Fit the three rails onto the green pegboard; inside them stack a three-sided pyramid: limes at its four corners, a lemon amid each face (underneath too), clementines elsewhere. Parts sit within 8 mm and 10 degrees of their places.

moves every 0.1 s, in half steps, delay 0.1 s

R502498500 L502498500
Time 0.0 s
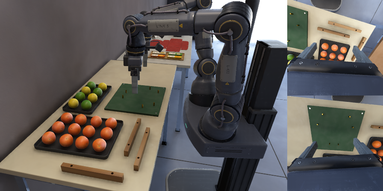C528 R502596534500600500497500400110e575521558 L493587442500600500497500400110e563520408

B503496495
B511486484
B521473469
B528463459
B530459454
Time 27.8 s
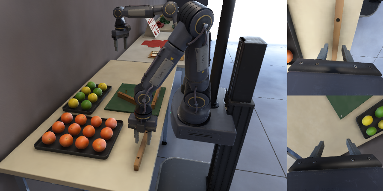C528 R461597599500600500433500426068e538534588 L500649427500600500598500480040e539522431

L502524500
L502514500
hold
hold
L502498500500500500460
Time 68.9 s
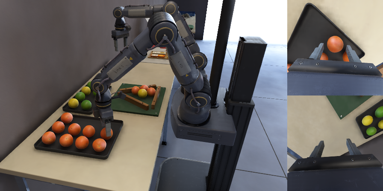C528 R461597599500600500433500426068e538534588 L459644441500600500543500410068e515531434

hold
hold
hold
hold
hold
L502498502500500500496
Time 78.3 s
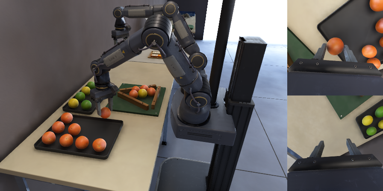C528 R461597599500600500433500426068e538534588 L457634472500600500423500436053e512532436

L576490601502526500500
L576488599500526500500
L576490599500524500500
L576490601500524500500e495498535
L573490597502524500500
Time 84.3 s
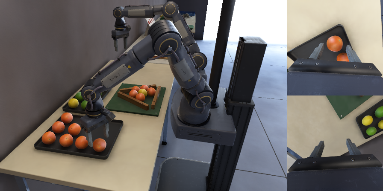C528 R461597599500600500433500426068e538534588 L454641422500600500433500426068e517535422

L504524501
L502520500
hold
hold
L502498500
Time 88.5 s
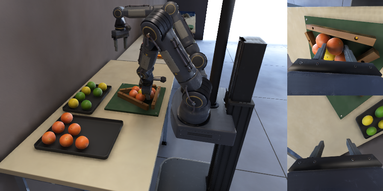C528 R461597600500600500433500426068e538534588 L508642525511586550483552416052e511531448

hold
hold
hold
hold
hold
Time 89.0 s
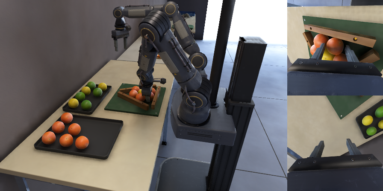C528 R461597600500600500433500426068e538534588 L508643525511586550483552416060e510531448

hold
hold
hold
L502500498
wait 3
R494508483500498500500 L498480486
R485520464500494500500 L488460473500500502508
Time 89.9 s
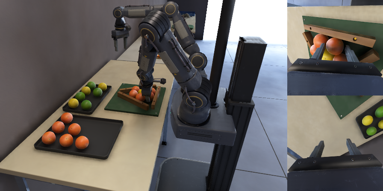C528 R460597599500600500433500425068e538534588 L508642524511586550483552416060e511531447

R474532441502482502500 L462446459494500503500
R466538430502468502500 L433448450486500502500
R458548415504450503500 L404452444473500506500
R453554407504438503500 L385458439459500510500
R453554405503434506500 L379462439453500510500
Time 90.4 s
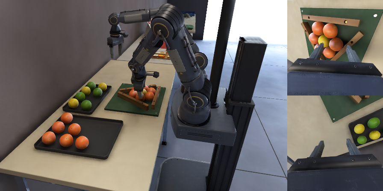C528 R451607582498600502457501410068e529538583 L491630513508592538481539410068e521525443

R453556405503434506500 L379464439451500511500
R453556401503432506500 L388474444457500510500
R453556403503432506500 L403486452465500509500
R453556403501436506500 L431506467478500505500
R453558407499442506500 L461520481488500504500
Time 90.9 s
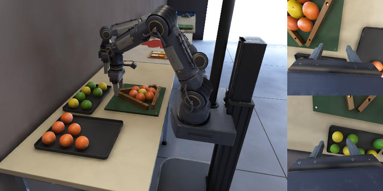C528 R437624554492600501523503403068e515548574 L461624498501600502480502402068e514528452

R462560424499458506500 L485518490
R470560441501476504500
R482550468500492502500 L500500500
R492540485
R498522498
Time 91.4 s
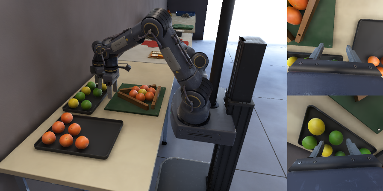C528 R430638541490599499543504410068e507558567 L459627497500600500480500402068e512529453

hold
hold
R504498501
hold
hold
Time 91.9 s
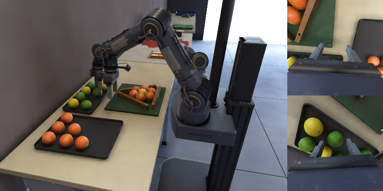C528 R430640541490599499543504410068e506559567 L459627497500600500480500402068e512529453

R500510498
R498522498
R498526498500498500500
R498522500
R500512500
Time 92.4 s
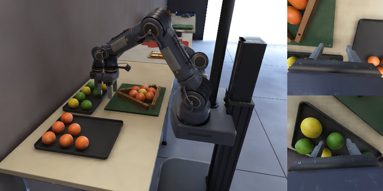C528 R429645540490599499544504410068e505562567 L459627497500600500480500402068e512529453

hold
hold
R502498500500500500483
hold
hold
hold
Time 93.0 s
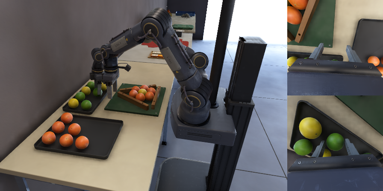C528 R429646541490599499544504410055e505562567 L459627497500600500480500402068e512529453

hold
hold
R502498500500500502496
hold
R502496500500500500500
hold
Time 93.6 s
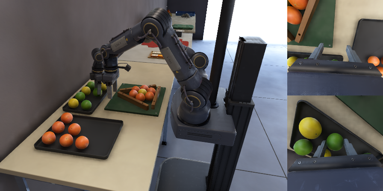C528 R429646541489599499544504410053e505562567 L459627497500600500480500402068e512529453

R504498499
hold
hold
R504476501
R514454502e513478510
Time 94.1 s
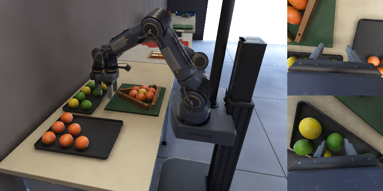C528 R429643541489599499544504410053e505561567 L459627497500600500480500402068e512529453

R545444506500498500500e534452526
R580448513500496498500e551432538
R609456516499490496500e571422547
R625466518501484494500e577428546
R632474521501480494500
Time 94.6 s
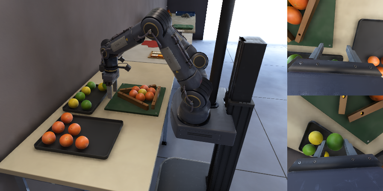C528 R450632544491600499550504413053e520543576 L459627497500600500480500402068e512529453

R634474521501478494500
R634476521501478492500
R636476520501478492500
R634478519501478492500
R636480518503478494500
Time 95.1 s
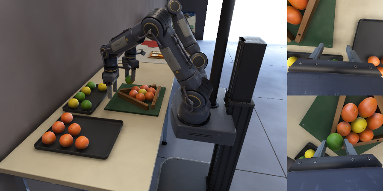C528 R488626549497600499568501426053e546529585 L459627497500600500480500402068e512530454

R632496519503480494500
R628516519501484494500
R597544515501490496500
R566564509
R531562504
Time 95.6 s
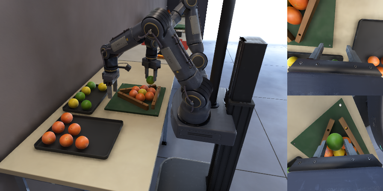C528 R512633553500600500575501434053e562524586 L459627497500600500480500402068e512530454

R512550500
R504538499
R502528500500500500510
R502516498500500500507
hold
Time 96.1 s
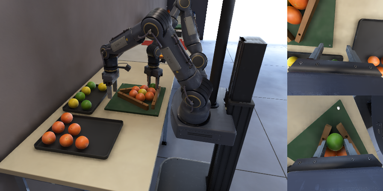C528 R514644553500600500575500434062e553526587 L459627497500600500480500402068e512530454

hold
hold
hold
hold
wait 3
R500498498
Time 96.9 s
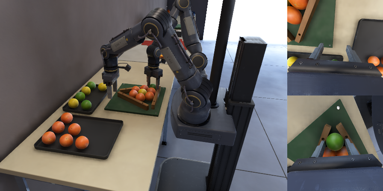C528 R514643553500600500575500434060e553526587 L459627497500600500480500402068e512530454

hold
hold
hold
R502478500 L482502502
R497456504500500500508 L456506506
R475444526500504500500 L431510509
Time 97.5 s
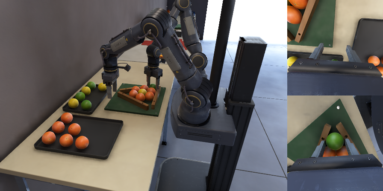C528 R514640553500600500575500434060e557525587 L456627498500600500480500402068e509531455

R452444551500508500500 L409512514
R431454572500520500500 L393516516
R418464584500532500500 L385522517
R413470588500536500500 L397532514500500500500
R413474590500538500500 L419538511
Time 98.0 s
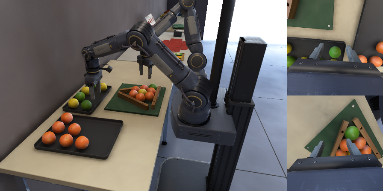C528 R495628572500600500560500420068e558526590 L428633502501600500480500402068e492549465

R413474590500540502500 L450540507
R415476588502538502500e451530523 L480538503
R424484581502530500500 L498522498
R436498565500522500500 L502506498
R454512547500514502500
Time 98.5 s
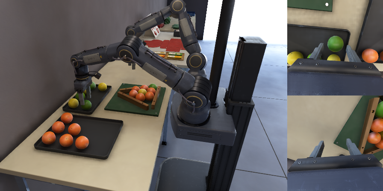C528 R475623592501600500535499406068e545534595 L421641503500600500480500402068e487557468

R475522524 L502498500
R491516509502502502500
R498506502
hold
hold
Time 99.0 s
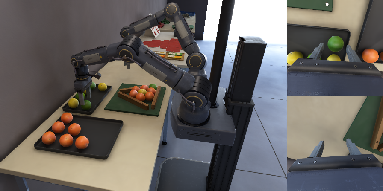C528 R470627598500600500530500405068e542537596 L421641503500600500480500402068e487557468

L501510496
L499520496
L499524496
L500520498
hold
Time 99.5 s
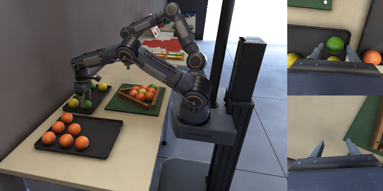C528 R470627598500600500530500405068e542536596 L420645503500600500480500402068e485559468

hold
hold
L504500499500500500482
hold
hold
hold
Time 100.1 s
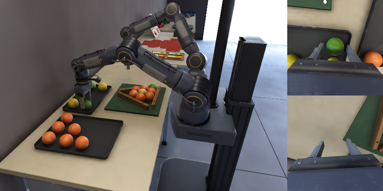C528 R470627598500600500530500405068e542536596 L421646503500600500480500402068e485559468

hold
hold
hold
L502496498500500502496
hold
hold
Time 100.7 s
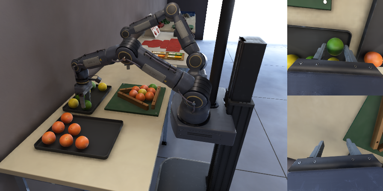C528 R470627597500600500530500405068e542536596 L421646502500600500480500402053e486559468

hold
hold
L504476501e499498494
L513454506
L540448525
L571456547
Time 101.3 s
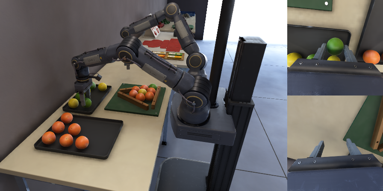C528 R470627597500600500530500405068e542536596 L424639505499600500480500402053e488554467

L593468564
L607478573
L615484577
L613484574
L613486576502500498500
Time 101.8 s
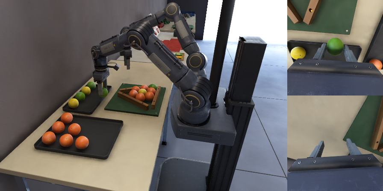C528 R470627598500600500530500405068e542537596 L451633524499600500480500402053e501540473

L611490574
L598506566
R502498498 L582524554
L546538530
L519544510
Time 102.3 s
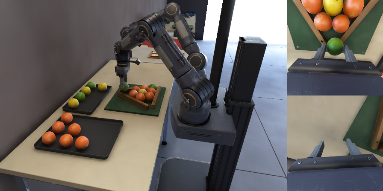C528 R470627598500600500530500405068e542537596 L473635539500600500480500402053e508537482

L504540497
L501532496500500500510
L500516498500500500507
hold
hold
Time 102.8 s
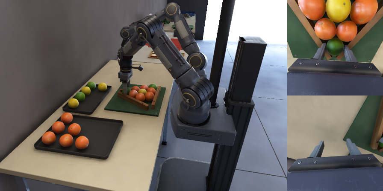C528 R470627598500600500530500405068e542537596 L474644540500600500480500402053e506540484

hold
hold
hold
hold
L502476498
L493454495500502502508
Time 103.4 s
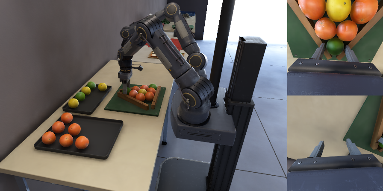C528 R470627598500600500530500405068e542537596 L474642540500600500480500402060e507539484

L460446487501506504500
L422456478499512506500
L389472468498526512500
L372484465498542518500
L366492463501548524500
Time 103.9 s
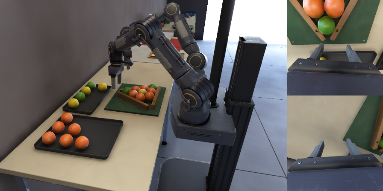C528 R470627598500600500530500405068e542537596 L448632533490599501458496409068e502541479

L364492466501550526500
L367494467503550526500
L371498471505548524500
L381510473507538519500
L403520481506524511500
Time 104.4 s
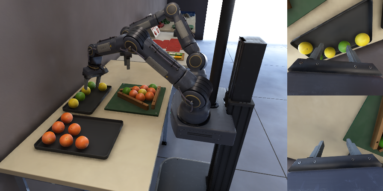C528 R470627597500600500530500405068e542536596 L415633526473596512427488432068e490552472

L438530492503510506500
L467534498
L490520503
L498506500500500502500
hold
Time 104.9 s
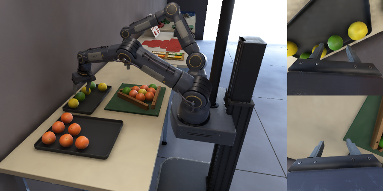C528 R470627597500600500530500405068e542536596 L408639525472595513426487434068e485561473

hold
L496514501
L492528501
L492532501
L494526503
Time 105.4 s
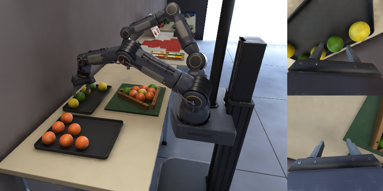C528 R470627597500600500530500405068e542536596 L406643526472595513426487434068e484564474

L496516501
hold
hold
L504498499500500502483
hold
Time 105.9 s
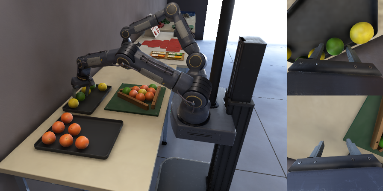C528 R470627597500600500530500405068e542536596 L406646526472595513426487434068e483566475

hold
hold
hold
L502496498
L502496498502500500496
hold
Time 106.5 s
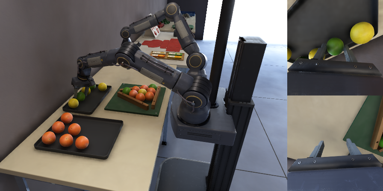C528 R470627598500600500530500405068e542536596 L406646526471595513426487434053e484566475

L502498498500500500500
hold
hold
L504476497
L514456496
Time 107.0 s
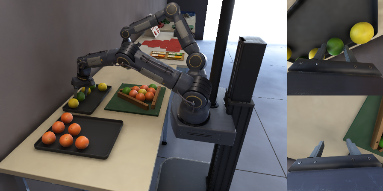C528 R470627598500600500530500405068e542536596 L406645526472595513426487434053e484565475

L544448494
L579454489499504496500e533430463
L609462483497508492500e541424456
L627472481494512489500
L635480482492516487500
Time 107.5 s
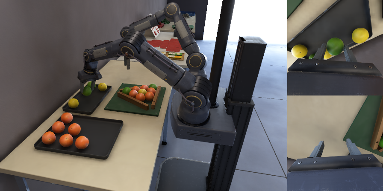C528 R470627597500600500530500405068e542536596 L427634523476596513422489438053e494546466

L633484480492518487500
L635484480492520487500
L637482480492520485500
L639482480490520485500
L635482480490518487500
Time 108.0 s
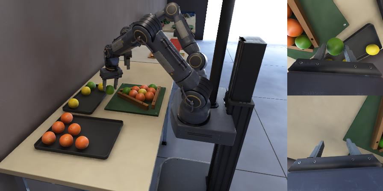C528 R470627597500600500530500405068e542537596 L458630519487599509413493451053e508532457

L635484480490518487500
L633486480490518487500
L632496478490516489500
L627510481493512491500
L599536485495508493500
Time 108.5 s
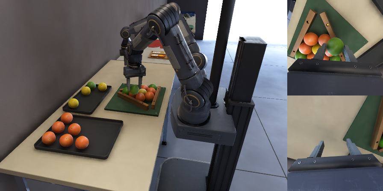C528 R470627597500600500530500405068e542537596 L493628513497600502406498466053e521525452

L567556489
L536558495
L514548498
L504538497
L502528498500500500510
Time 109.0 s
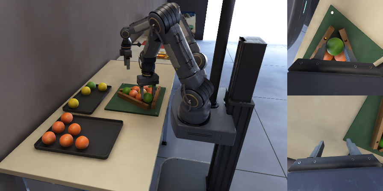C528 R470627598500600500530500405068e542537596 L505641512500600500405500468053e517526458

L502516500500500500507
hold
hold
hold
hold
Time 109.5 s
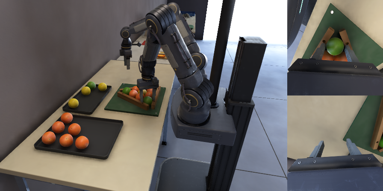C528 R470627597500600500530500405068e542537596 L505644512500600500405500468060e516527460

hold
hold
L502480498
L496460503500500502508
L472450518
L446454535
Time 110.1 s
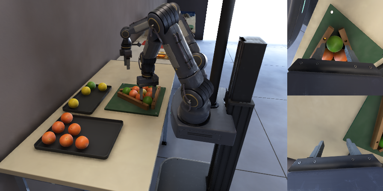C528 R470627597500600500530500405068e542537596 L503637513499600500405499468060e518526457

L420470551504494501500
L405486561507490505500
L396494566507488507500e451536539
L394496571509486509500
L396496568509486509500
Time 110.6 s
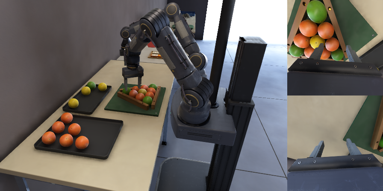C528 R470627598500600500530500405068e542537596 L475632532495600506409498459068e508533465

L396494568509486509500
L398494568509486509500
L396496568510486511500
L394498569508488511500
L396502566507488509500
